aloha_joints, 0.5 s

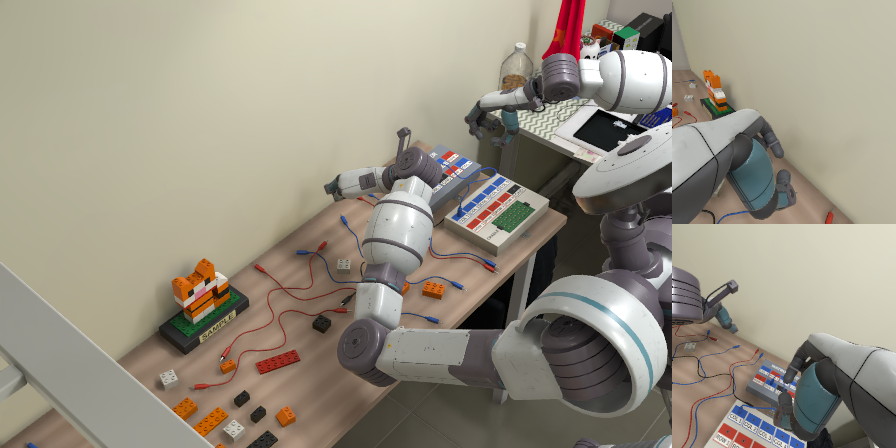R joints 116 84 -81 126 74 -58 47, 634 -346 242, 5 20 -98, 100 5 6, 6, tips 24 39 133, 27 78 136, 9 54 93. L joints 83 11 -58 97 1 -102 123, 849 -81 139, 54 -33 -77, -52 -86 0, 11, tips 24 -36 133, 26 -81 135, 9 -54 93. Torso joints 422. Camera -244 1157 1560, 50 -54 -68, -74 -67 -1
[1.443, 0.192, -1.014, 1.687, 0.022, -1.778, 2.147, 0.09, 0.024, -0.036, 0.133, 0.026, -0.081, 0.135, 0.009, -0.054, 0.093, 2.016, 1.473, -1.408, 2.202, 1.290, -1.009, 0.822, 0.05, 0.024, 0.039, 0.133, 0.027, 0.078, 0.136, 0.009, 0.054, 0.093, 0.422]

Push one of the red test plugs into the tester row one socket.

[1.520, -0.078, -1.132, 1.241, -0.045, -1.770, 2.407, 0.09, 0.025, -0.036, 0.133, 0.026, -0.081, 0.135, 0.008, -0.054, 0.094, 1.997, 1.571, -1.409, 2.039, 1.747, -0.835, 0.589, 0.06, 0.024, 0.039, 0.133, 0.026, 0.078, 0.135, 0.009, 0.054, 0.093, 0.423]
